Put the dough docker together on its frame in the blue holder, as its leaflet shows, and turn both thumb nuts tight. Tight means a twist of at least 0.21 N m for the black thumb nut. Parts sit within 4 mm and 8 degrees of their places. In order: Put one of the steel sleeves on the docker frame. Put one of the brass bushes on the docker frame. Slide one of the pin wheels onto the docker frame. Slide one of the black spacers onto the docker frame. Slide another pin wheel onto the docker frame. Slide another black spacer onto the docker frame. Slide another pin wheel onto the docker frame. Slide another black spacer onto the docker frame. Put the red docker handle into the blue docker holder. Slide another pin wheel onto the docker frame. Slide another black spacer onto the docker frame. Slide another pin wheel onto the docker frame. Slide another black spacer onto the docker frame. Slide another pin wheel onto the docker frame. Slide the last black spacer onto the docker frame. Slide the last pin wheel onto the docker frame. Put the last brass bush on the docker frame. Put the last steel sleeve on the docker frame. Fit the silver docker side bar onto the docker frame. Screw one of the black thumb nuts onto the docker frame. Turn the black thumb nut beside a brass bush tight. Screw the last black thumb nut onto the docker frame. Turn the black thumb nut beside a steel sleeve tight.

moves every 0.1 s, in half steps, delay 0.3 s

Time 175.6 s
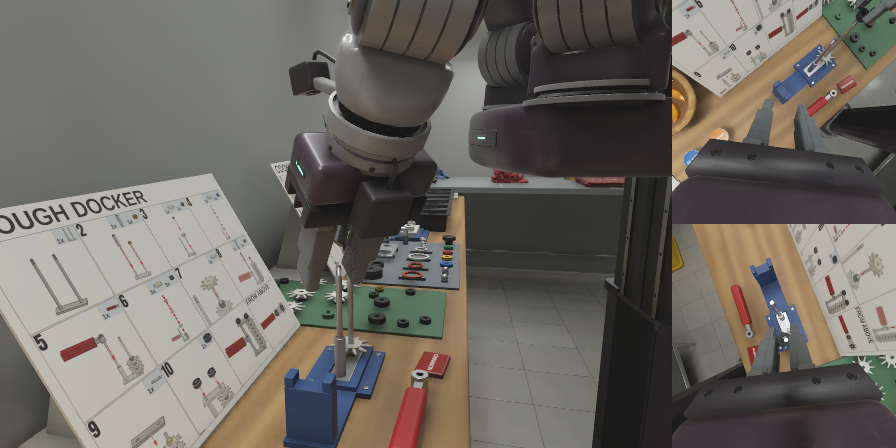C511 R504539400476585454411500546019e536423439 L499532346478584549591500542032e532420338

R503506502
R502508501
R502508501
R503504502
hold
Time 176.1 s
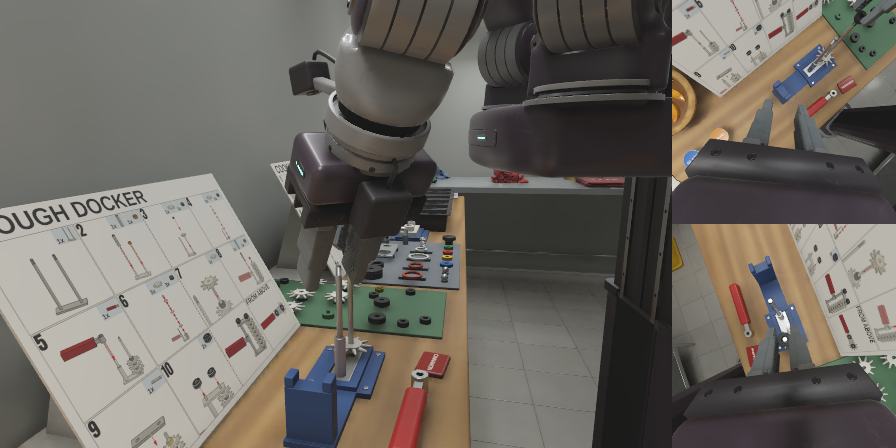C511 R504540401476585453411500546019e535424438 L499532346478584549591500542032e532420338

hold
R502524501
R502552501
R502570501
R503578502
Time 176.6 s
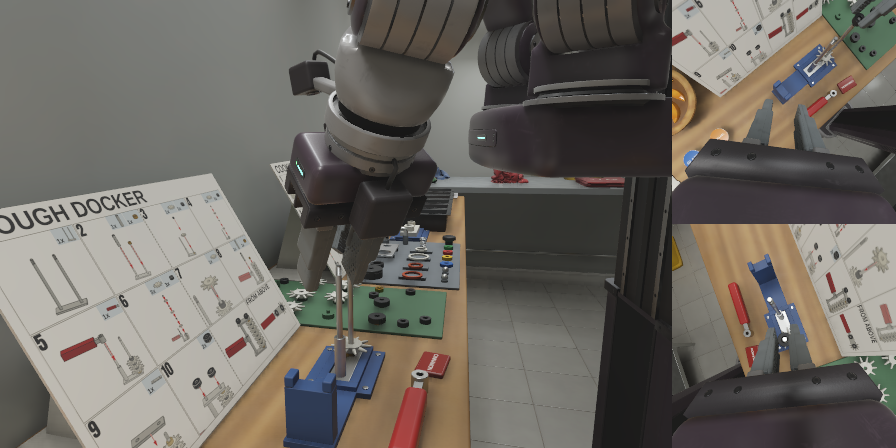C511 R504542401476585453411500546019e535426438 L499532346478584549591500542032e532420338

R503580502
R503578502e477576487
R503566502e477566487
R503550502e488552493 Le500502500
R503530502
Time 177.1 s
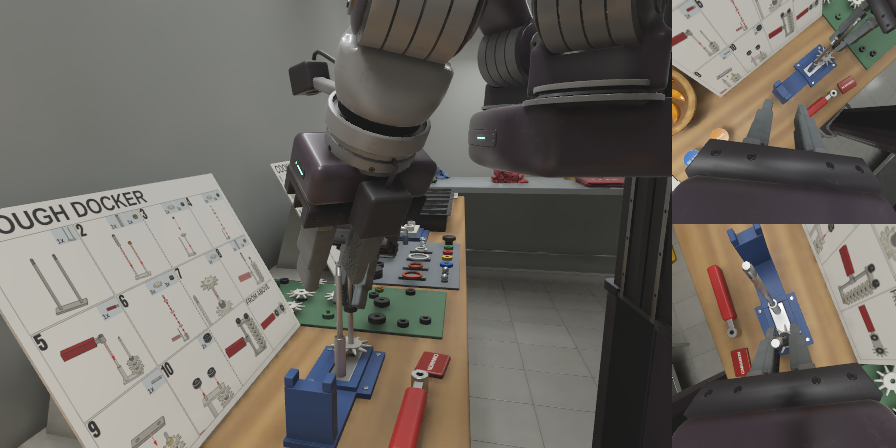C511 R504563401476585453411500546019e529443435 L499532346478584549591500542032e532420338

R503514502
hold
hold
hold
R502498501500500500510
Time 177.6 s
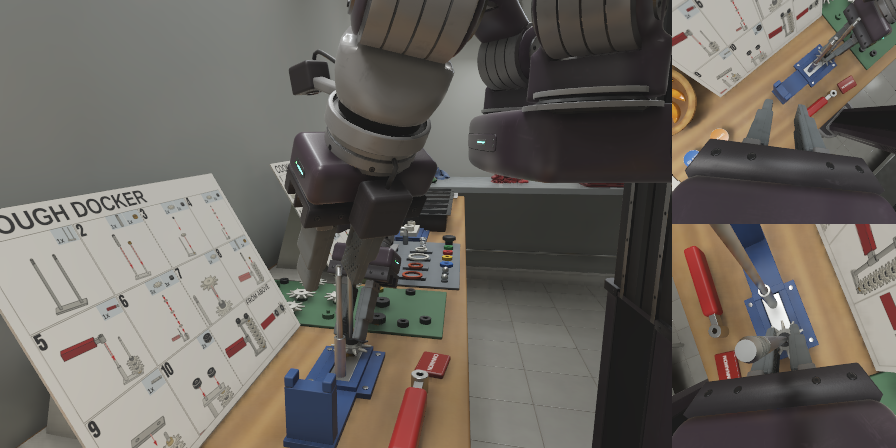C511 R504573401476585454411500546019e526455433 L499532346478584549591500542032e532420338

hold
hold
hold
R507492511
R516478528
R520466552
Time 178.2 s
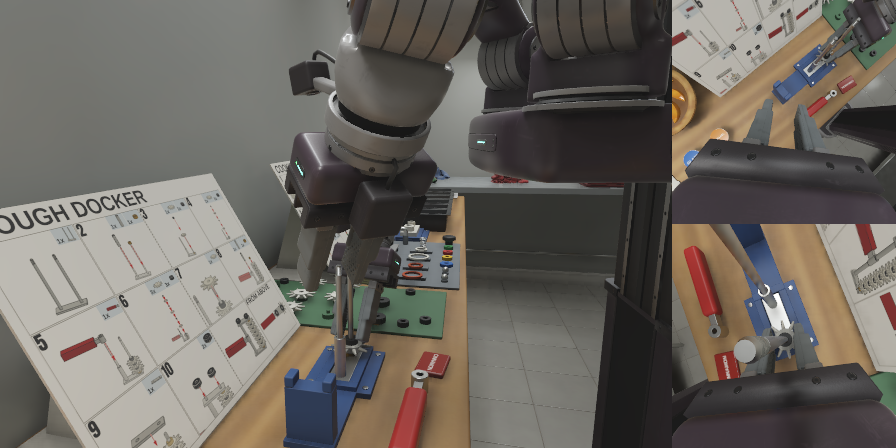C511 R504573401476585454411500546029e526455433 L499532346478584549591500542032e532420338

R522460573
R512468585500494500510
R498484593500490500500
R486494596500488500509
R481498599500488500500
